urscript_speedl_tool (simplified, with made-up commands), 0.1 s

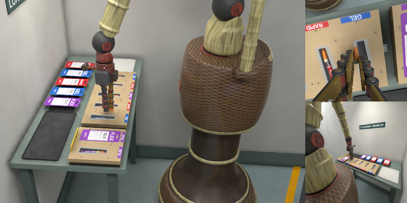R -160 797 1183, 0 100 1, -21 1 -98, 9. Camera 871, 2 54 84, 100 -3 0

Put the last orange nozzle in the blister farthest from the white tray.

speedl(in_tool([0.000, 0.048, 0.039, 0.03, 0.00, -0.43]), a=5)
rq_move(239)
